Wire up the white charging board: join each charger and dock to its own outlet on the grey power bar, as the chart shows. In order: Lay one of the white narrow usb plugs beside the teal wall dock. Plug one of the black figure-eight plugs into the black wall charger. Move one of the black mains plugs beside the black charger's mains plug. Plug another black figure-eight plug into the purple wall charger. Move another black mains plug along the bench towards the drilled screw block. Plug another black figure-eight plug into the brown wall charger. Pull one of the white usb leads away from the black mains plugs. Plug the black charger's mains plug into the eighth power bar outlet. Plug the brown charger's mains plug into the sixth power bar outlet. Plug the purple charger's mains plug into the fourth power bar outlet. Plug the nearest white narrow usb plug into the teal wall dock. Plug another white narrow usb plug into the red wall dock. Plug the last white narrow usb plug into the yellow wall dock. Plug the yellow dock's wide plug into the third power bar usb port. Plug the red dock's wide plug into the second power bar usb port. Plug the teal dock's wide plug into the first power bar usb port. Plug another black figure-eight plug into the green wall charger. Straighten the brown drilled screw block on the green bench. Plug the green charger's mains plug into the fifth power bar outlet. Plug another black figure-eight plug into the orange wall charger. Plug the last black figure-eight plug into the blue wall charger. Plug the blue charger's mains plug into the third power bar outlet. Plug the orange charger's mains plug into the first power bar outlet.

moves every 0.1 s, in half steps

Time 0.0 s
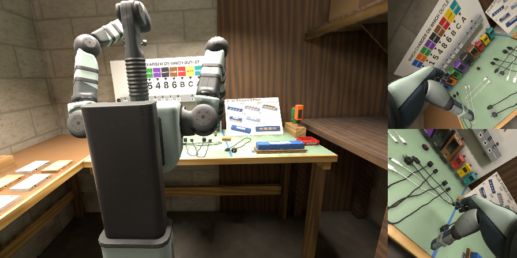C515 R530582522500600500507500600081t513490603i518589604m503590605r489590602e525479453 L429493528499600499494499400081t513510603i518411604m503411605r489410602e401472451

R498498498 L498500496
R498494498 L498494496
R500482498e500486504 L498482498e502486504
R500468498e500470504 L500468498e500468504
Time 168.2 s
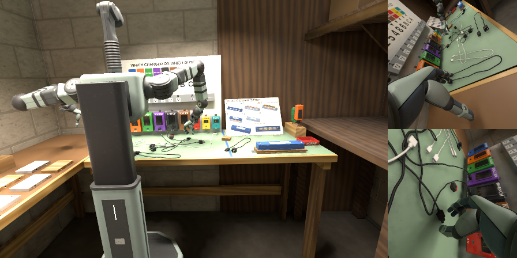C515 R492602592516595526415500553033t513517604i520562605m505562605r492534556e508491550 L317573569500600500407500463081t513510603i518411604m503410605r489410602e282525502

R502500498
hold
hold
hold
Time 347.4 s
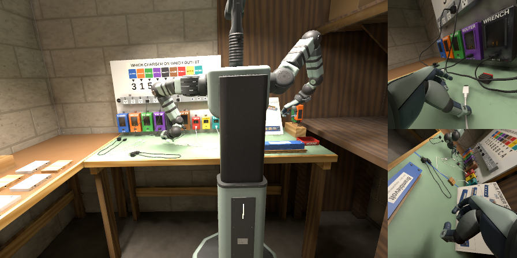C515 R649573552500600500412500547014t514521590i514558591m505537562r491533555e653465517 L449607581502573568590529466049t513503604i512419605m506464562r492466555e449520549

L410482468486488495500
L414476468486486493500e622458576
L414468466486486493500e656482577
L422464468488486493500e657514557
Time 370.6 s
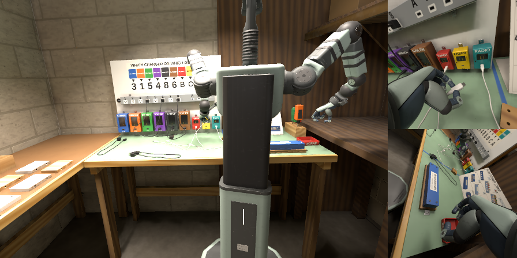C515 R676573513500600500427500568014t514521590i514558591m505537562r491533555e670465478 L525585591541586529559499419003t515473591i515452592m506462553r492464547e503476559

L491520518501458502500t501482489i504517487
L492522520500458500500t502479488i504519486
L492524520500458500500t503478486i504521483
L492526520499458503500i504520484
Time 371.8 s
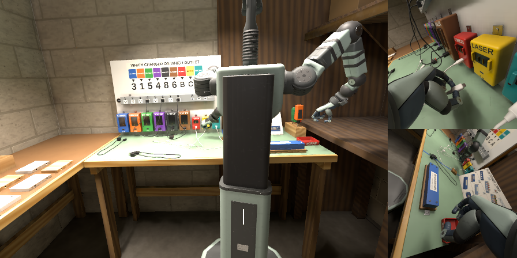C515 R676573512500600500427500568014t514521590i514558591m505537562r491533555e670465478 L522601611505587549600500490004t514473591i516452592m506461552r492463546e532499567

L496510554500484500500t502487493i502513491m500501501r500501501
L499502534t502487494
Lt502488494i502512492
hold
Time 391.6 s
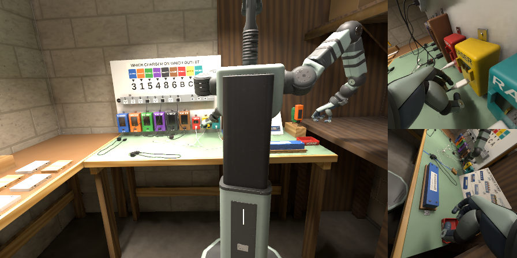C515 R676573512500600500427500568014t514521590i514558591m505537562r491533555e670465478 L522603619502587549600500495012t514478591i514444592m506464560r492466553e533505567

Lr500501504
Lt500499500
L497500499t500499500i500502500m499500501
L495502497499500498500t500495500i500505500
L492504496
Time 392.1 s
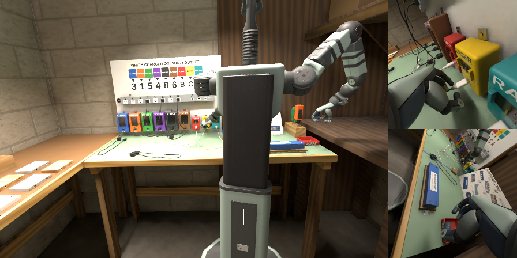C515 R676573512500600500427500568014t514521590i514558591m505537562r491533555e670465478 L522603619503587548600500495009t514476591i515446592m505464562r492467555e533505567

Li500505500
Lt500498500i500505500
Lt500498500i501505500
Li501506500
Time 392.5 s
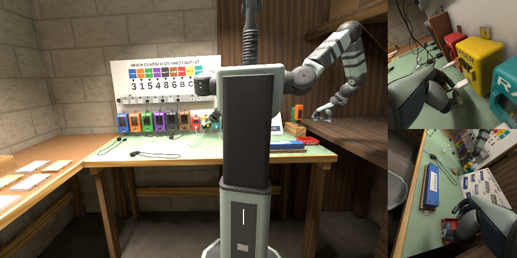C515 R676573512500600500427500568014t514521590i514558591m505537562r491533555e670465478 L522603619503587548600499495002t514472591i515451592m505464562r492467556e533505568

L501498502t500497500i501506500
L503496503t500496500i500505499
L504494507t501496498i501505497
L505494509500500500500t502487492i503513490m500500498r500500498
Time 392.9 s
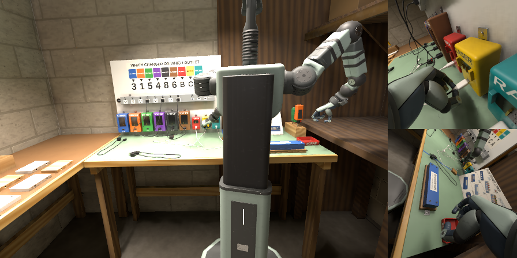C515 R676573512500600500427500568014t514521590i514558591m505537562r491533555e670465478 L522603619503588548600500495000t514471591i515455593m505464562r492466556e533505567

L504496511t504480485i505519483m501500497
L502496514t504477483i505522480r500500497
Li505522481m500500497
Lm500500497r500500498
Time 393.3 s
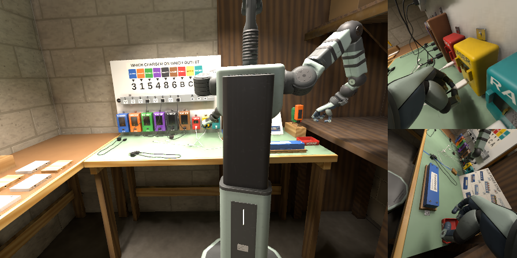C515 R675573512500600500427500568014t514521590i514558591m505537562r491533555e670465478 L523603620502588547600500495000t514469590i516455592m506464559r492466553e534506567

Li506523481r500500498
L502496512m500500497r500500498
hold
L503494516t505477483i506523480m500500497r500500498
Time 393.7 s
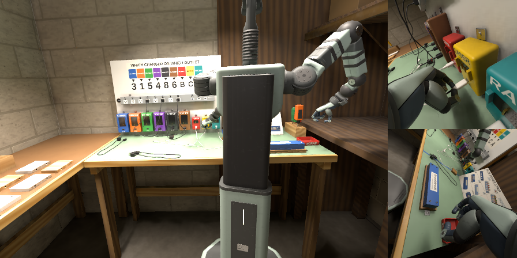C515 R676573512500600500427500568014t514521590i514558591m505537562r491533555e670465478 L523603620502588547600500495000t514468590i516455592m506464555r492466551e534506567

L506492517
L506492519
L506496517m500499499r500499498
hold
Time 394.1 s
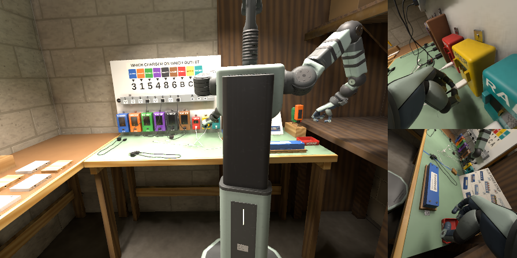C515 R675573512500600500427500568014t514521590i514558591m505537562r491533555e670465478 L523603621502588547600500496000t514468590i516455592m506464553r492466549e534506567

hold
hold
L501496508t505478484m500499500r500499500
L498498501t503484489i504517487m500500502r500500501
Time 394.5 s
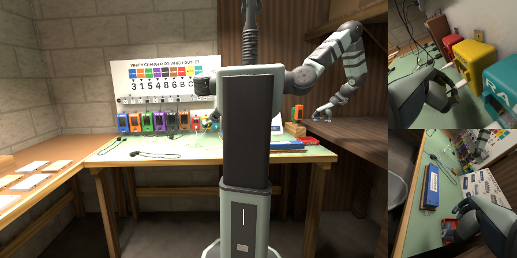C515 R676573512500600500427500568014t514521590i514558591m505537562r491533555e670465478 L523602621502588548600500495000t514468590i516455592m506463553r492465547e534506567

L497500499t502498497i501501496m500500505r500501505
L499496498t501510500i499489499m500502507r500502506
L499484490t500512501i498487500m500500507r500501505
L498470480t500513502i498487501r500500504
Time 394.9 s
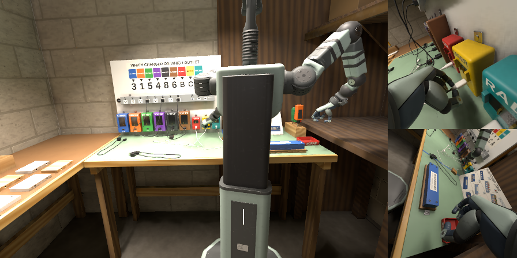C515 R676573513500600500427500569014t514521590i514558591m505537562r491533555e670465478 L523601620503588548600500495007t515474590i515447591m506464560r492467553e533504567

L505462469t500505501i499494501m500499503
L519460467t500501500i500499500
L536468469i500502500
L543478476
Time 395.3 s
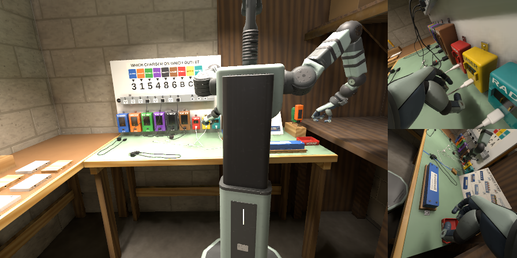C515 R676573512500600500427500568014t514521590i514558591m505537562r491533555e670465478 L527594614503587548600499495015t514480590i514441592m506463562r492466555e534496566

L531490486
L511496494
hold
hold
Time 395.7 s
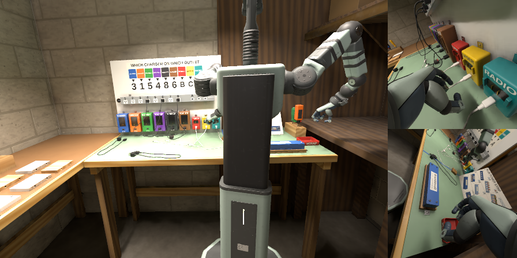C515 R676573512500600500427500568014t514521590i514558591m505537562r491533555e670465478 L531593612503588548600500495014t514480590i514442592m506463563r492466555e537496565

hold
hold
L486484471496508501500t500502500i500498500
L471470444493518504500
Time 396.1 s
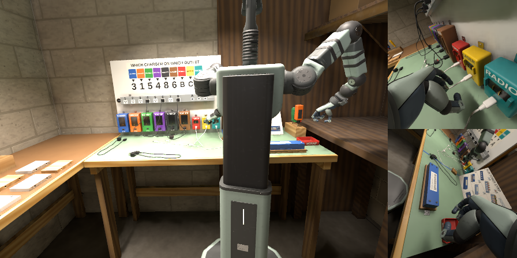C515 R676573513500600500427500568014t514521590i514558591m505537562r491533555e670465478 L531592611503588547600500493015t514480590i514442592m506463563r492466555e536494564

L454462424490526508500
L445464421488530508500
L442470426488534508500
L443478436486534509500
